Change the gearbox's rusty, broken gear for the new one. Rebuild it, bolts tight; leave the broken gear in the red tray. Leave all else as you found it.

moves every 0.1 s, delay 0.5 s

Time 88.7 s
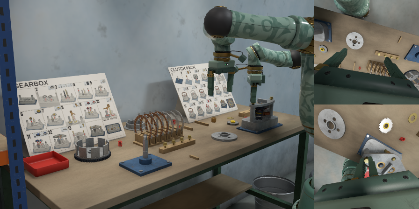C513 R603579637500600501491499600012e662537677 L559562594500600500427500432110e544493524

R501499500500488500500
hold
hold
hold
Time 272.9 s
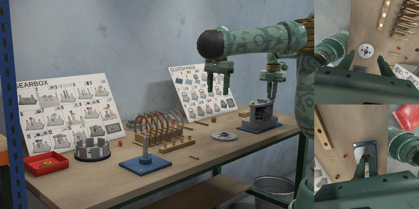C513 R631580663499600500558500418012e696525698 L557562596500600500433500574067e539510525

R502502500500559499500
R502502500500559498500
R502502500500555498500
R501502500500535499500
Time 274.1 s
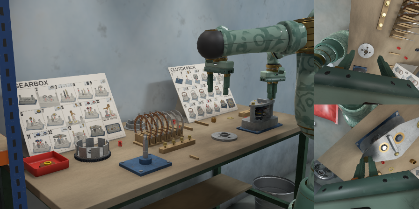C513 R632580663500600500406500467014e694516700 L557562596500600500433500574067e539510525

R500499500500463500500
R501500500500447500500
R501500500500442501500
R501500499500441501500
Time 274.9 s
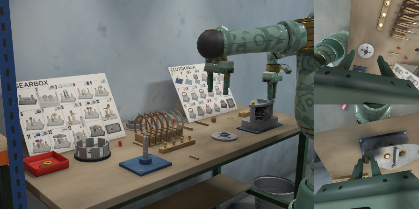C513 R632580663500600500457500410022e695519699 L557562596500600500433500574067e539510525

R500499499500441501500
R501499500500441501500e502512496
R501500500500441501500
R501500500500441501500
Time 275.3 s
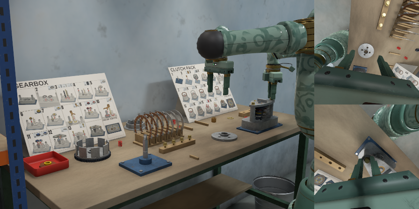C513 R632580663500600500541499409022e695523698 L557562596500600500433500574067e539510525

R500500500501441501500
R500500499501441501500e500512495
R500499500500441501500
R500499500500441500500
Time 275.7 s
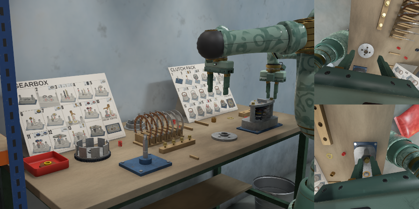C513 R632580663500600500596500473022e696528697 L557562596500600500433500574067e539510525

R500500500500441501500e501513495
R500500500500441501500
R501500500500441501500
R501499499500441501500e500513493
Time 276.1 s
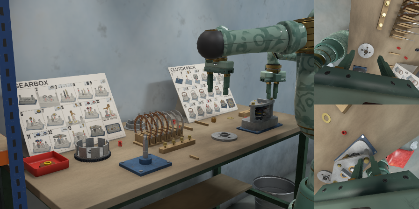C513 R632580663500600500583500556022e697533695 L557562596500600500433500574067e539510525

R501499499500441500500
R500500500500441500500
R500500500500441501500e500515492
R500500500500454501478
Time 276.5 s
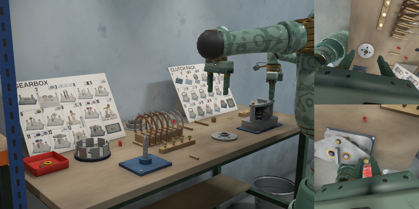C513 R632580663500600500510500600022e697537693 L557562596500600500433500574067e539510525

R501500499500478500500
R500499500
R500499500500500500500
R500499500500512500500
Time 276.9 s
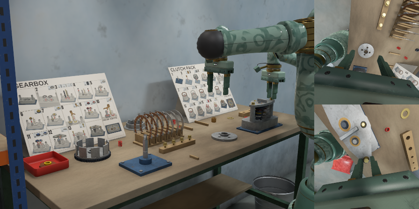C513 R632580663500600500438500579022e697543690 L557562596500600500433500574067e539510525

R500499500500535500500
R500500500501551500500e501489506
R500500500501556499500
R500500500500556499500
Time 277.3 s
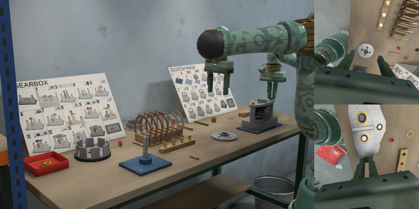C513 R632580663500600500425500566012e697545689 L557562596500600500433500574067e539510525

R500500501500557500500e500489506
R500500501500557500500
R500500501500556499500
R500500501500556499500
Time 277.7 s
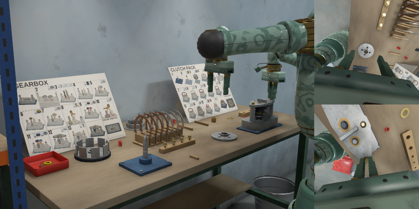C513 R632580663500600500478500597012e697540692 L558562596500600500433500574067e539510525

R500500502501557499500e499490503
R500500502501557499500
R500500502501557499500
R500500502500557499500
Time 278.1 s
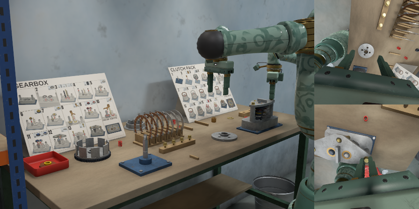C513 R632580662500600499565501576012e697535694 L557562596500600500433500574067e539510525

R501500502500556499500
R501500502501556499500e498491503
R501500502501557498500
R501500502500557498500
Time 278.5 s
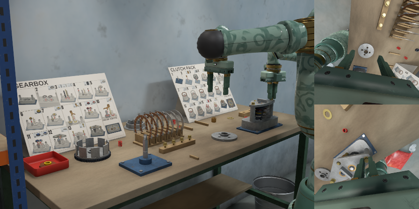C513 R632580662499600500599501512012e696531696 L557562596500600500433500574067e539510525

R501500502500556499500
R501500502500556499500
R502500502500557499500e499492502
R502500501500557499500
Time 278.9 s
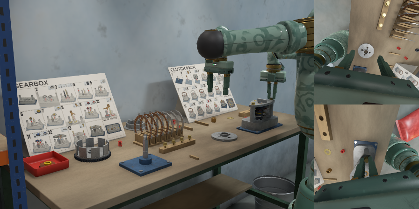C513 R631580663500600500576500435012e696526697 L557562596500600500433500574067e539510525

R502501501500556498500
R502501501500556498500
R501501501500557499500
R501501501500545499500
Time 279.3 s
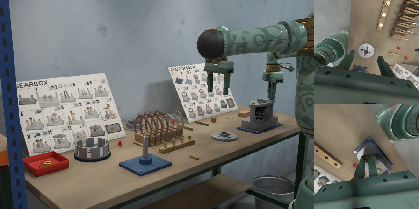C513 R631580663499600500492499400012e695522698 L557562596500600500433500574067e539510525

R501500501500523499500
hold
hold
R501500500501500500510
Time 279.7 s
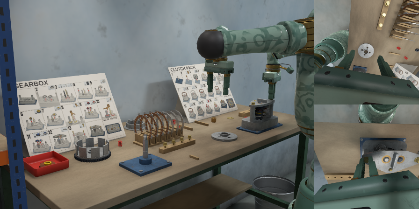C513 R631580663500600500422499437014e694518699 L557562596500600500433500574067e539510525

hold
R501500500
hold
R500498500
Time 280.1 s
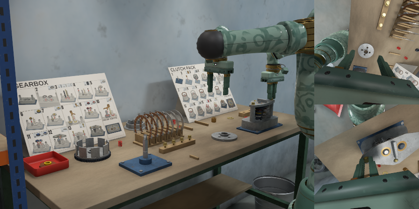C513 R631580663500600499416500447014e694517700 L557562596500600500433500574067e539510525

R500486500e501495501
R501472501
R508460505
R516457511500500500516
R528465520
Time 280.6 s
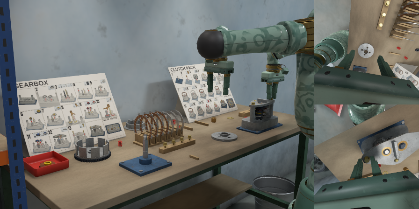C513 R632580663500600500415500447024e694516700 L557562596500600500433500574067e539510525

R537477528
R542483532
R542485531
R534487525
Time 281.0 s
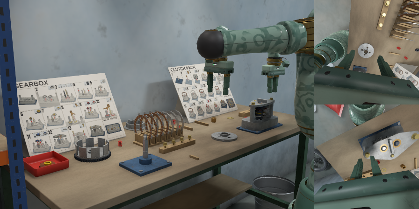C513 R634567665500600500416500446026e699507701 L557562596501600500433500574067e539510525

R525491518
R514495510
hold
hold
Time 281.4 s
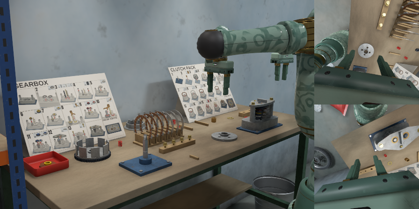C513 R651557678499600500416499447040e721503699 L557562596501600500433500574067e539510525

hold
hold
hold
hold
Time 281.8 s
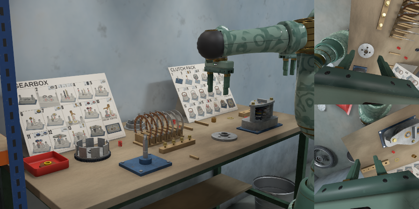C513 R658554683499600500416499446040e729502697 L557562596500600500433500574067e539510525

hold
hold
hold
hold
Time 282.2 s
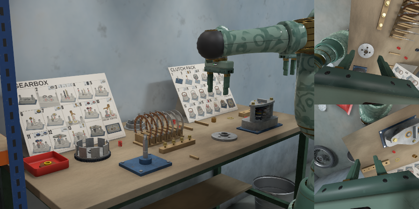C513 R658554683500600500416500447040e729502697 L557562596500600500433500574067e539510525

hold
hold
hold
hold
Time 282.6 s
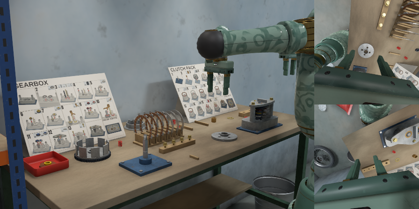C513 R658554683500600500415500447040e729502697 L557562596500600500433500574067e539510525

hold
hold
hold
hold
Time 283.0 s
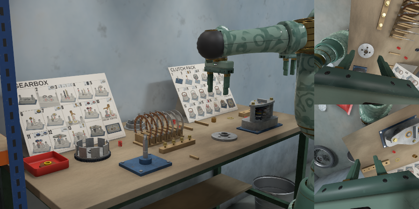C513 R658554683500600500416500447040e729502697 L557562596500600500433500574067e539510525

done
